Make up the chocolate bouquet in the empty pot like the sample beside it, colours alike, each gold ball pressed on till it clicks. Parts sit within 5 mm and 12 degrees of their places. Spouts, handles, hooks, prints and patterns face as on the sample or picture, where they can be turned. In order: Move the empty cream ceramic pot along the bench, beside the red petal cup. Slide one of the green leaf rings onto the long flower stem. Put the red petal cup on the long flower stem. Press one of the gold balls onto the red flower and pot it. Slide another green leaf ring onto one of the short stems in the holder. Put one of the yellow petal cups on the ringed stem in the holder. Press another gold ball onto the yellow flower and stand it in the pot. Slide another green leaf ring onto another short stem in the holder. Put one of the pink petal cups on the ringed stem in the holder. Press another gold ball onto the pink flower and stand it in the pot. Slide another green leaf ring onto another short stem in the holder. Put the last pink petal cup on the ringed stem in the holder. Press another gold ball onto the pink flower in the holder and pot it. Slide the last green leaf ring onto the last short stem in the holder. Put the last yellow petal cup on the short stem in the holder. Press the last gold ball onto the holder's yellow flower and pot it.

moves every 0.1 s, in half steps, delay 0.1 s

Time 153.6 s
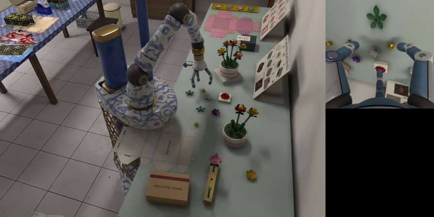C544 R547747558511594468576513564094t500441647i544526647m453527647e511625535

R508534532479472497500t500508500i490494500m510494500
R508530527482476496500t500508500i490494500m510494500
R506524520486480496500t500510500i489494500m511494500
R501512512493488497500t500512500i489494500m511493500
R499504502t500512500i495497500m511494500
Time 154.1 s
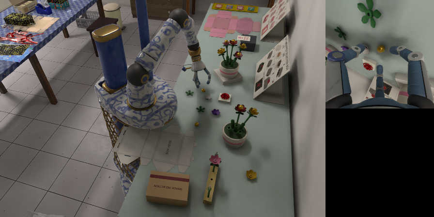C544 R549754565521588456561523576065t500453647i531518647m467519647e511637548

R500500500500500500500t500512500i495497500m505497500
Rt500513500m504498500
Rt500503499i495497498m506497498
Rt500510496i485491493m516491493
R501500498t500504500i500500501m500499500
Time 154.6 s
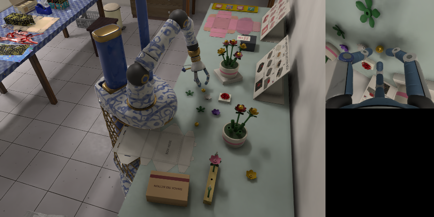C544 R550755566523586455558525577035t500472647i521512646m479512647e510637549

R501510494500494500500t500507498i495497498m505497497
R503520488500490500500t500497502i507504503m493504503
R505524485500490500500t500499501
R506524485500494500500
R506524487
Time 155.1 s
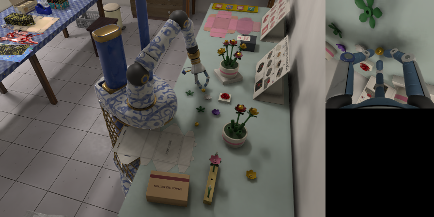C544 R550758563525586456554525580028t500476646i518510646m482510646e511638549

R505520489
R503510493
hold
R501502498i503502501
Rt500502500i500500501m502499500
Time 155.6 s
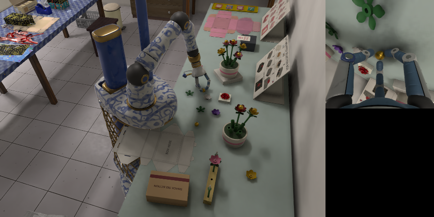C544 R551762561526586457553524581030t500476646i519511645m480512647e512640549

Rt500504500i498499501m504498500
Rt500504500
Rt500504500i497499501m504497500
Rt500504500i497499501m504497500
Rt500504500i497498500m504497500
Rt500504500i501500500m501500500
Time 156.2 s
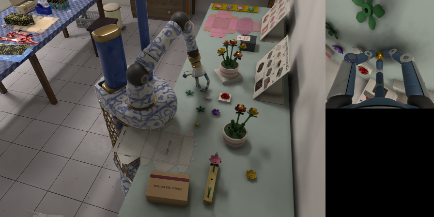C544 R551762561526586457553525581019t500482646i515509646m484509647e512641549

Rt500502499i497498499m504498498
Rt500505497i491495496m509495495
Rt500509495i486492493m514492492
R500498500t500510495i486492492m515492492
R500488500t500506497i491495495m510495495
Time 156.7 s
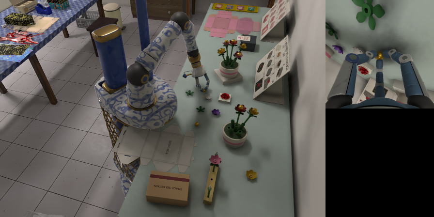C544 R551763561526586457553525581016t500484646i513508646m486507646e512641549

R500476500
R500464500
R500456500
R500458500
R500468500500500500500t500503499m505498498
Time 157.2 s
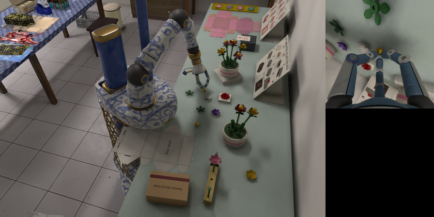C544 R551757561526586457553525581010t500486645i511506645m489506645e511636547

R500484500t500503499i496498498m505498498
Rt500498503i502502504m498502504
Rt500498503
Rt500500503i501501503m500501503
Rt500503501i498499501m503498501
